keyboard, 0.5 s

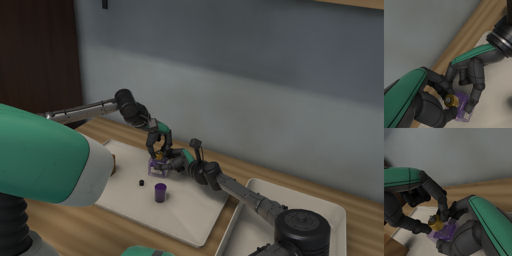R -49 585 814, -89 42 19, 21 0 98, 34, tips 15 21 124, 24 70 125, 6 70 126, -10 43 56, -22 42 51. L -59 552 814, 0 100 0, -75 0 -67, 17, tips 15 -30 124, 24 -63 125, 6 -62 125, -9 -40 58, -21 -40 53. Base. Camera 638, 4 48 87, 100 -9 0

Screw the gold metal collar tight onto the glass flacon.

R> x15 L> e31 x15 thumb -1 7 3 index 0 -3 1 middle 0 -3 1 ring 0 -2 -1 little 0 -1 -1
